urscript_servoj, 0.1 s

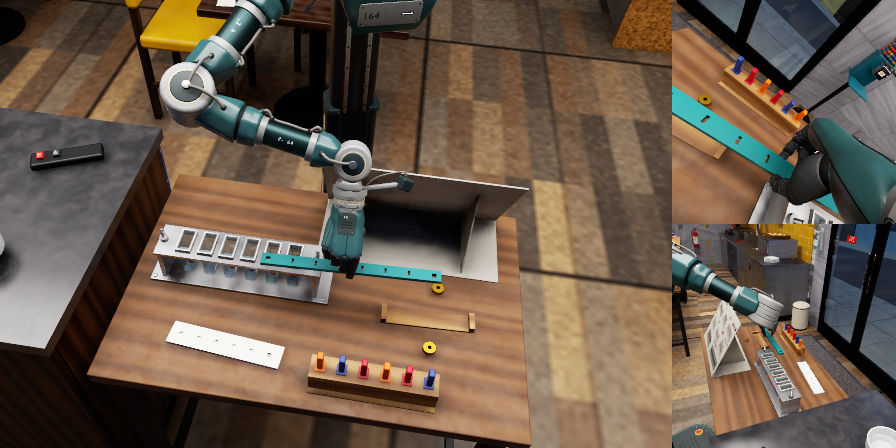R joints 57 46 -89 111 27 -77 93, 497 -130 143, -7 3 -100, 95 -31 -8, 10, tips 15 30 124, 16 65 125, 7 44 64, -10 41 57, -21 40 52. Torso joints 879. Base. Camera 1197 -328 1099, -64 15 -75, 19 98 4
servoj([1.0020, 0.8014, -1.5498, 1.9327, 0.4709, -1.3493, 1.6266])
rq_move(229)
set_thumb([0.015, 0.030, 0.124])
set_index([0.016, 0.065, 0.125])
set_middle([0.007, 0.044, 0.064])
set_ring([-0.010, 0.041, 0.057])
set_little([-0.021, 0.040, 0.052])
set_torso([0.879])
set_base([0.000, 0.000, 0.0000])

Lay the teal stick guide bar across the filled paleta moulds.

servoj([0.9656, 0.9978, -1.5381, 2.0496, 0.4663, -1.2768, 1.5992])
rq_move(255)
set_thumb([0.017, 0.047, 0.119])
set_index([0.018, 0.049, 0.120])
set_middle([0.007, 0.045, 0.063])
